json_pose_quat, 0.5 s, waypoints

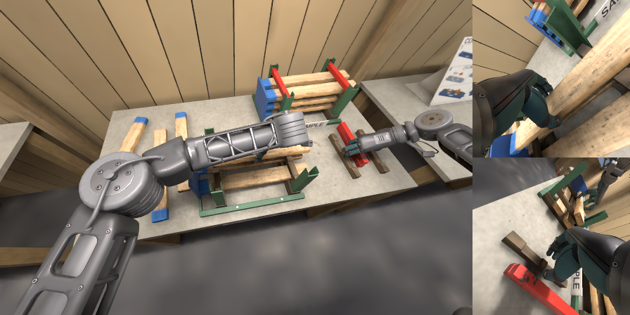R 485 -542 57, 32 -1 -95, 1 100 -1, 31, tips 15 23 124, 24 70 126, 6 70 125, -10 40 66. L 520 -132 112, -13 32 -94, -99 1 14, 50, tips 15 -13 125, 24 -78 126, 6 -78 126, -11 -43 55. Base. Head -10 60. Camera 226 -12 606, 49 -9 -87, -17 -98 0
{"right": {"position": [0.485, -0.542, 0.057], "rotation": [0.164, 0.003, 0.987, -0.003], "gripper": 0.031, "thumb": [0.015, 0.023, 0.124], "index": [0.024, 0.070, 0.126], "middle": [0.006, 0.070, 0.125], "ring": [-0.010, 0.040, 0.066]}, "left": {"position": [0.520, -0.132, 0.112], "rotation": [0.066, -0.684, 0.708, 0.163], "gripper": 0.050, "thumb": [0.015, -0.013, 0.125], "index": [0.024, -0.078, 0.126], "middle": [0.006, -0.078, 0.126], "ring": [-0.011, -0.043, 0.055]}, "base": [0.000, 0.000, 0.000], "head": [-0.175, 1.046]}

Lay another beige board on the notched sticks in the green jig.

{"right": {"position": [0.486, -0.542, 0.058], "thumb": [0.015, 0.024, 0.124]}, "left": {"position": [0.521, -0.122, 0.106], "rotation": [0.116, -0.694, 0.701, 0.116], "gripper": 0.036, "thumb": [0.015, -0.015, 0.125], "index": [0.024, -0.077, 0.126], "middle": [0.006, -0.077, 0.126], "ring": [-0.010, -0.043, 0.056]}}
